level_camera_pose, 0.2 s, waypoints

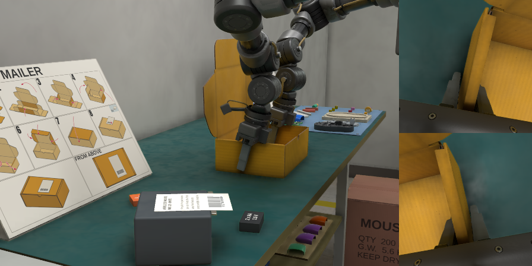R 219 352 1516, -23 97 11, 43 0 90, 18. L 113 354 1289, -24 97 11, 43 0 90, 18. Base. Camera 379, 0 20 98, 100 1 0
R555588629477597511543500590018 L528588572476597511543500590018 B500500500

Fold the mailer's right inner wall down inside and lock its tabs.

R555588629476596512543499590018 L528589573476596511543500590018
